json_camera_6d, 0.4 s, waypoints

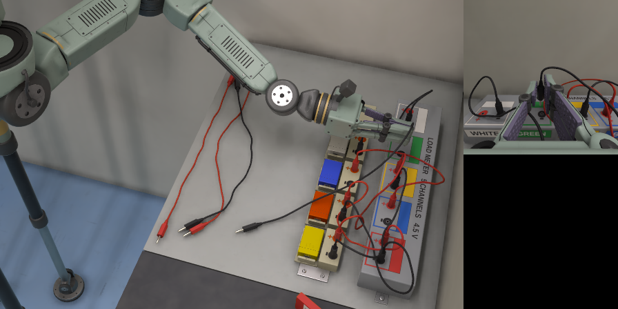R 337 -48 1289, 95 27 -14, -30 73 -61, 12. Base. Camera 1084, -1 -64 -77
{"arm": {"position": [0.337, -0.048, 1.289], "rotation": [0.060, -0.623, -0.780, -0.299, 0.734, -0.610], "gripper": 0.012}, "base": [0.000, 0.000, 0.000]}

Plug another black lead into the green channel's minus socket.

{"arm": {"position": [0.332, -0.027, 1.297], "rotation": [0.061, -0.623, -0.780, -0.299, 0.734, -0.610], "gripper": 0.009}, "base": [0.000, 0.000, 0.000]}
